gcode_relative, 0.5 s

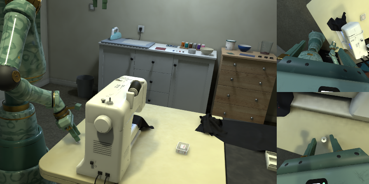R 219 -312 35, 47 -17 -86, -33 -95 1, 45. L 405 -79 605, 0 0 -100, 0 -100 0, 110. Camera -127 -1390 679, 49 80 -34, 87 -49 8

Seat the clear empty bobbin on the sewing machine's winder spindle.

T1 G91 G1 X4.5 Y-3.6 Z-13.5
